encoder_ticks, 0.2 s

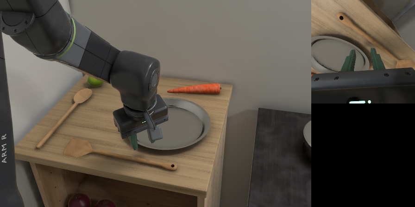R joints 45 34 96 11 35 -51, 387 -377 882, 27 -11 -96, 4 99 -10, 34. Torso joints 409. Camera -189 -140 1400, 75 -36 -55, -46 -89 -5
2556,2434,3135,2175,2452,1464,34,409

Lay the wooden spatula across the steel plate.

2556,2442,3116,2211,2494,1342,34,409
